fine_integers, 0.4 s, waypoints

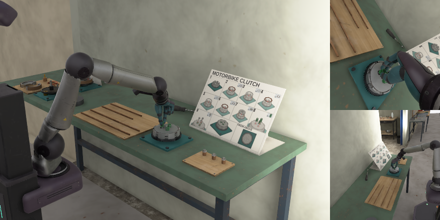R 561 -111 84, 3 0 -100, 85 53 3, 8, tips 14 36 124, 23 58 125, 6 59 125, -10 43 56, -22 42 51. Base. Camera -635 -1314 787, 66 66 -36, 70 -71 0
56081,-11050,8355,15175,27224,274,805,1402,3557,12425,2338,5817,12519,597,5906,12527,-981,4300,5593,-2200,4214,5070,0,0,0

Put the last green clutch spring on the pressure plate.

55948,-11046,7446,15178,27224,274,0,1470,4450,12146,2233,5316,12345,562,5547,12300,-1004,4248,5581,-2167,4219,5070,-15,-3,0
